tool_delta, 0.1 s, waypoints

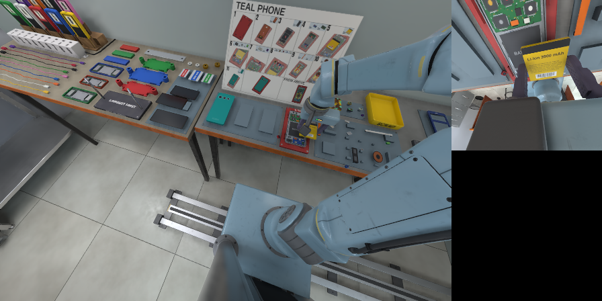R 271 437 325, 1 100 0, 95 -1 -31, 57. Base. Camera 1309, 0 89 46, 100 0 0

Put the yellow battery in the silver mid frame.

R511471509501500499494
